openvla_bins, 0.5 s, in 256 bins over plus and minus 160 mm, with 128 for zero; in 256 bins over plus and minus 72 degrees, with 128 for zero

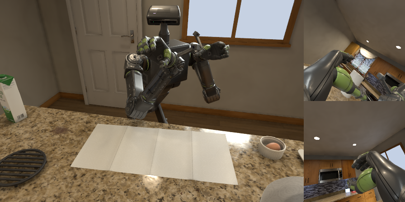R 15 -128 612, -12 53 -84, -57 -73 -38, 36, tips 16 25 123, 21 74 125, 4 79 125, -12 81 122, -27 83 109. L 240 -208 880, -46 35 -81, -82 18 55, 96, tips 15 12 123, 21 -106 124, 4 -106 125, -13 -107 122, -28 -104 102. Camera 1551, -1 -87 -49

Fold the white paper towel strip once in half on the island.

122 161 92 109 86 176 136 128 122 128 128 132 129 128 130 129 128 128 128 128 128 128 127 128 128 128 128 128 255 128 128 128 128 128 128 128 128 128 128 128 128 128 128 128
